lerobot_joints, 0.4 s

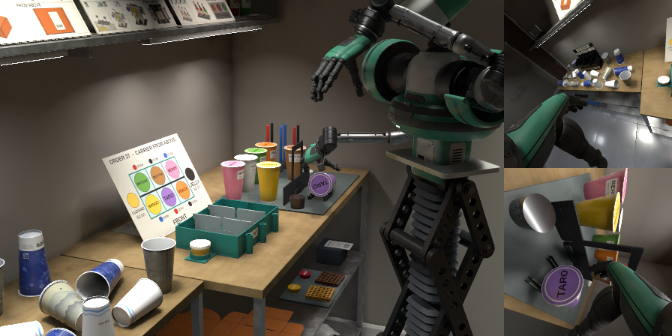R joints -46 5 40 125 -21 -75 12, 47 -584 119, -63 -40 -66, 62 -78 -12, 96, tips 15 -17 120, 21 110 121, 4 111 123, -12 112 119, -29 109 99. L joints 113 60 -77 120 -96 94 -121, 412 179 530, 0 0 -100, -100 0 0, 96, tips 15 12 123, 21 -106 124, 4 -106 125, -13 -107 122, -28 -104 102. Torso joints 446. Base. Camera 1138 1480 754, -35 -90 -26, -93 37 -1
{"right_j1.pos": -46.2, "right_j2.pos": 5.0, "right_j3.pos": 40.0, "right_j4.pos": 125.4, "right_j5.pos": -20.9, "right_j6.pos": -74.7, "right_j7.pos": 11.9, "right_grip.pos": 100, "right_thumb_x.pos": 15.2, "right_thumb_y.pos": -17.2, "right_thumb_z.pos": 120.3, "right_index_x.pos": 20.8, "right_index_y.pos": 110.3, "right_index_z.pos": 121.2, "right_middle_x.pos": 4.2, "right_middle_y.pos": 111.4, "right_middle_z.pos": 122.7, "right_ring_x.pos": -12.3, "right_ring_y.pos": 112.2, "right_ring_z.pos": 118.6, "right_little_x.pos": -28.6, "right_little_y.pos": 109.5, "right_little_z.pos": 98.7, "left_j1.pos": 112.7, "left_j2.pos": 60.1, "left_j3.pos": -77.1, "left_j4.pos": 120.3, "left_j5.pos": -95.9, "left_j6.pos": 93.9, "left_j7.pos": -120.8, "left_grip.pos": 100, "left_thumb_x.pos": 15.1, "left_thumb_y.pos": 12.0, "left_thumb_z.pos": 123.1, "left_index_x.pos": 21.1, "left_index_y.pos": -105.7, "left_index_z.pos": 124.2, "left_middle_x.pos": 4.0, "left_middle_y.pos": -106.2, "left_middle_z.pos": 125.3, "left_ring_x.pos": -12.5, "left_ring_y.pos": -106.9, "left_ring_z.pos": 121.5, "left_little_x.pos": -28.1, "left_little_y.pos": -104.4, "left_little_z.pos": 102.2, "t1.pos": 446.2, "forward.pos": 0.0, "left.pos": 0.0, "turn_left.pos": 0.0}

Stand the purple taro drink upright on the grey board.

{"right_j1.pos": -47.9, "right_j2.pos": 9.3, "right_j3.pos": 35.9, "right_j4.pos": 119.2, "right_j5.pos": -21.7, "right_j6.pos": -72.4, "right_j7.pos": 19.6, "right_grip.pos": 100, "right_thumb_x.pos": 15.3, "right_thumb_y.pos": -17.3, "right_thumb_z.pos": 120.3, "right_index_x.pos": 20.8, "right_index_y.pos": 110.4, "right_index_z.pos": 121.1, "right_middle_x.pos": 4.2, "right_middle_y.pos": 111.6, "right_middle_z.pos": 122.7, "right_ring_x.pos": -12.3, "right_ring_y.pos": 112.1, "right_ring_z.pos": 118.6, "right_little_x.pos": -28.0, "right_little_y.pos": 108.9, "right_little_z.pos": 98.5, "left_j1.pos": 112.7, "left_j2.pos": 60.1, "left_j3.pos": -77.1, "left_j4.pos": 120.2, "left_j5.pos": -95.9, "left_j6.pos": 93.9, "left_j7.pos": -120.8, "left_grip.pos": 100, "left_thumb_x.pos": 15.0, "left_thumb_y.pos": 12.0, "left_thumb_z.pos": 123.1, "left_index_x.pos": 21.1, "left_index_y.pos": -105.7, "left_index_z.pos": 124.2, "left_middle_x.pos": 3.9, "left_middle_y.pos": -106.2, "left_middle_z.pos": 125.3, "left_ring_x.pos": -12.6, "left_ring_y.pos": -106.9, "left_ring_z.pos": 121.5, "left_little_x.pos": -28.2, "left_little_y.pos": -104.4, "left_little_z.pos": 102.2, "t1.pos": 445.8, "forward.pos": 0.1, "left.pos": -0.2, "turn_left.pos": 0.0}
